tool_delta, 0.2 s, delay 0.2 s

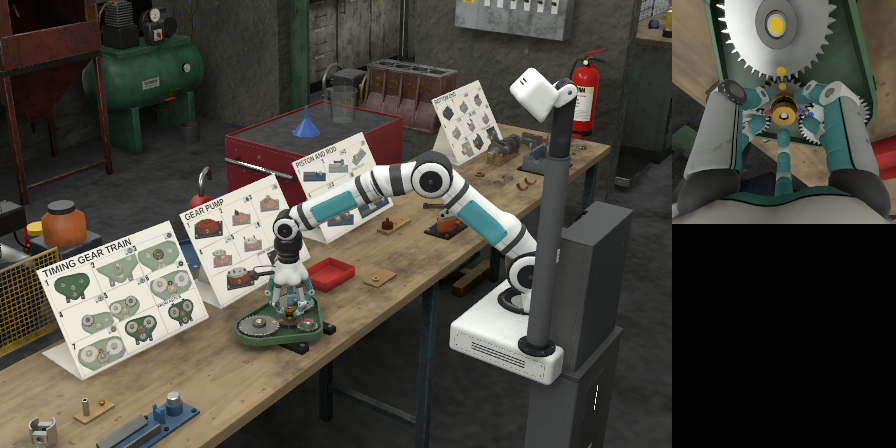R -123 1170 2041, 0 100 0, 57 0 82, 50, tips 0 -32 146, 31 -10 146, 19 27 146, -20 27 146, -31 -10 146. Base. Camera 1247, 0 41 91, 100 0 0

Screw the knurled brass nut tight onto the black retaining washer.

R494504474501503500501t500499500i501500500m500499500r499501500l500499500 B500500500
